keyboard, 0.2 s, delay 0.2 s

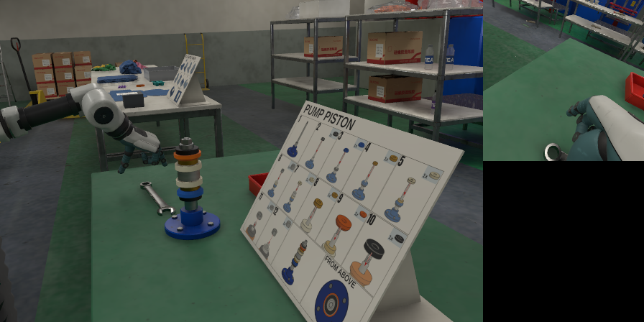R -276 346 1143, -15 94 30, 90 0 44, 72, tips 15 -12 123, 15 106 124, 6 44 75, -10 40 66, -21 39 60. Base. Camera 1209, -1 29 96, 100 4 0

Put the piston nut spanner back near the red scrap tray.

> f3 w1 x26 index 0 -5 0
